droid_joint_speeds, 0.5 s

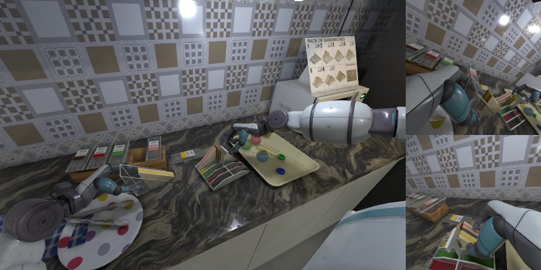R joints 79 93 -80 106 122 -24 8, 608 -488 104, 9 62 -78, 99 -14 0, 23, tips 21 28 153, 22 90 154, 9 54 92. L joints 43 25 -28 117 60 -57 52, 623 -70 139, -19 -86 -48, -98 21 1, 52, tips 21 -24 153, 30 -95 155, 6 -96 154. Torso joints 499. Base. Head -34 35. Camera 177 -50 595, 68 -46 -57, -56 -83 0

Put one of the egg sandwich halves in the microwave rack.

[0.03, 0.08, 0.22, 0.21, -0.25, -0.12, 0.47, 0.81, 0.000, 0.000, 0.000, 0.001, -0.003, 0.000, 0.000, 0.000, 0.000, 0.00, 0.00, 0.00, 0.00, 0.00, 0.00, 0.00, 0.69, 0.000, 0.000, 0.000, 0.000, 0.000, 0.000, 0.000, 0.000, 0.000, 0.000, 0.000, 0.000, 0.000, 0.00, 0.00]
